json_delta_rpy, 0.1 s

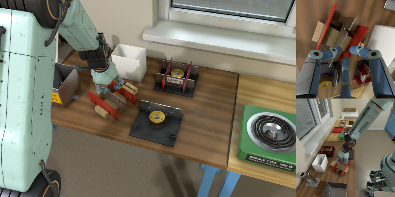R 420 263 928, 28 17 -94, 96 1 29, 22, tips 0 -19 147, 16 9 146, -16 9 146. Base. Camera -11 -336 1624, 50 47 -73, 67 -74 -2

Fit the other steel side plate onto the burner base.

{"arm": {"position": {"x": 0.6, "y": 0.1, "z": -7.2}, "rotation": {"roll": -0.5, "pitch": 3.5, "yaw": 0.0}}}
